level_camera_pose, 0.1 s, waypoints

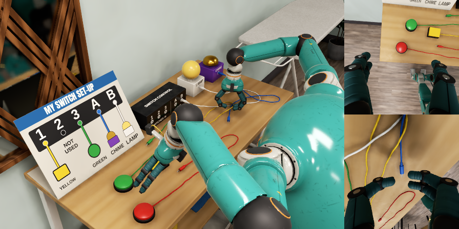R 239 888 1239, -2 99 -10, 98 0 -20, 24, tips 0 -21 129, 12 20 131, -12 20 131. L -45 701 693, -32 92 23, 60 1 80, 126, tips 0 75 145, 12 -74 147, -12 -74 147. Base. Camera 1725, -1 60 80, 100 1 0
R560722560498599490598500480024t500500500i500500500m500500500 L489675423468592523560501580126t500500500i500500500m500500500 B500500500

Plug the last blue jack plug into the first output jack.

R561722559498599489599500484025i500501500 L489675423469592523560500580126
